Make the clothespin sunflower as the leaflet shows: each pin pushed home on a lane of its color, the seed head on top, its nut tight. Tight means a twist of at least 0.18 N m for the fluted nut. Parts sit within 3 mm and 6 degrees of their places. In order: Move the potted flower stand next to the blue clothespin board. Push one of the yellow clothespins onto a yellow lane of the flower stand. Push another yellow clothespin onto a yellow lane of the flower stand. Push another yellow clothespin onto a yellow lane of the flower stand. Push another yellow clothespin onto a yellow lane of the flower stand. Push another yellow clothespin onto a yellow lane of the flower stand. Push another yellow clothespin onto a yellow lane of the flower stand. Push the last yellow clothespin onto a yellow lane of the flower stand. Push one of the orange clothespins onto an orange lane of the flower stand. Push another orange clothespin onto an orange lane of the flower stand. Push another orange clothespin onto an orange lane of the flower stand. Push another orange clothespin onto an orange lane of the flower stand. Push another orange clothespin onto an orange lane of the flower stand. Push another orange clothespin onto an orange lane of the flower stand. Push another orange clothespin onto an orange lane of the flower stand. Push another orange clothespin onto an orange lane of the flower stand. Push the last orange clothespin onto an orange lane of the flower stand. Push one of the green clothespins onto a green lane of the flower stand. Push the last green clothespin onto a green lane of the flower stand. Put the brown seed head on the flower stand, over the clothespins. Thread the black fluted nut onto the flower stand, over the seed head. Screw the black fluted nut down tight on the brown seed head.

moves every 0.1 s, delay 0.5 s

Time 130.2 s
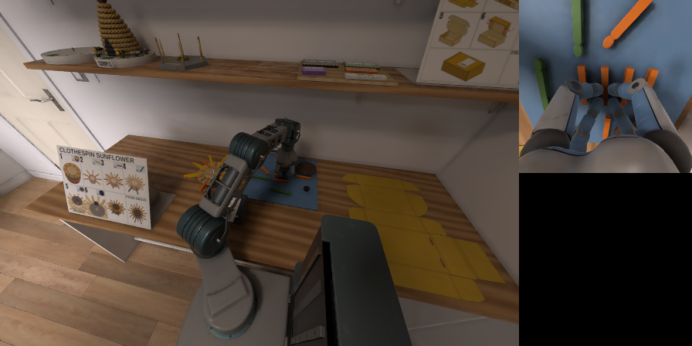C544 R531658416500600500581500558017t500482658i518500657m500518657r483500658e491579358 E422544

Ri500500499m500494500
Rt500506497i493500497m500495497r505500498
R499501500t500510495i486500493m500489493r512500494
Rt500515493i480500489m500483488r519500490
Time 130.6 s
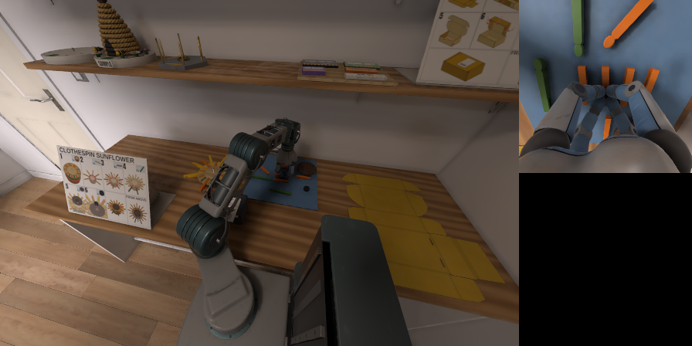C544 R531658416500600500581500558007t500487658i514500658m500513658r488500658e490579358 E422544

Rt500515492i479500488m500481488r518500489
Rr517500490
R500499500
R500490500
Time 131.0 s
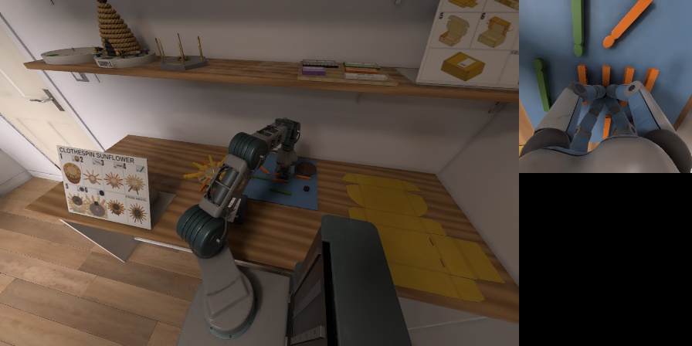C544 R531658416500600500581500558004t500487658i514500658m500510658r487500658e490579358 E422544

R498478501500499500500e497497498
R492466502500495500500
R484459503500489500500
R469464506500482500500
